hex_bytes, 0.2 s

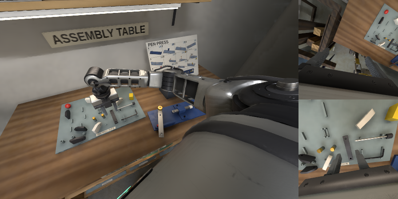R -201 427 306, -1 100 -1, 86 1 51, 42. L -530 94 10, 0 100 0, 79 0 62, 110. Base. Head -38 48. Camera 1344, 0 74 67, 100 0 0

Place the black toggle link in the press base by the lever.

8028039157EB8047FF9D7800800800800800800000800800800800800
